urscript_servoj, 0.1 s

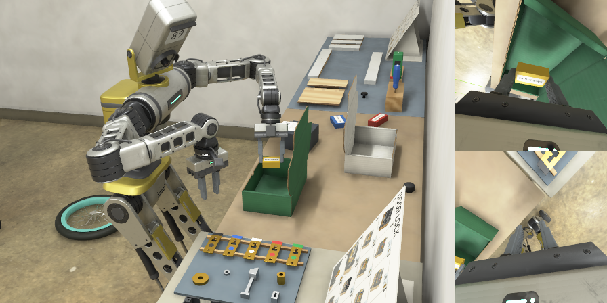R joints 112 74 -105 132 -81 91 -87, 316 -270 171, 0 -1 -100, -57 -82 1, 33. L joints 84 43 -89 114 -92 63 -6, 413 60 115, 10 -42 -90, 97 23 0, 59. Torso joints 383. Base. Camera 836 -1520 989, -31 84 -46, 95 31 -6
servoj([1.9624, 1.2840, -1.8241, 2.3058, -1.4078, 1.5959, -1.5209]) # right
rq_move(178) # right
servoj([1.4673, 0.7547, -1.5616, 1.9888, -1.6132, 1.1054, -0.1133]) # left
rq_move(118) # left
set_torso([0.383])
set_base([0.000, 0.000, 0.0000])

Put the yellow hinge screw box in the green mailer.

servoj([1.9623, 1.2853, -1.8241, 2.3049, -1.4075, 1.5953, -1.5228]) # right
servoj([1.4595, 0.5449, -1.5504, 1.8617, -1.5925, 1.1226, -0.1964]) # left
rq_move(125) # left
set_base([0.000, 0.000, 0.0001])
